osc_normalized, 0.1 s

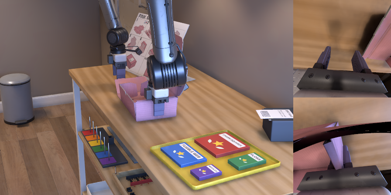R 195 96 29, 0 1 -100, -7 -100 -1, 9. L 180 515 56, 0 0 -100, -8 -100 0, 60. Base. Camera -397 -1339 645, 34 88 -34, 93 -36 -1

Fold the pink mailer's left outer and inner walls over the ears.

[0.000, 0.000, 0.000, 0.000, 0.000, 0.000, 0.87, 0.000, -0.043, 0.021, 0.000, 0.000, 0.000, -0.27, 0.000, 0.000, 0.000]
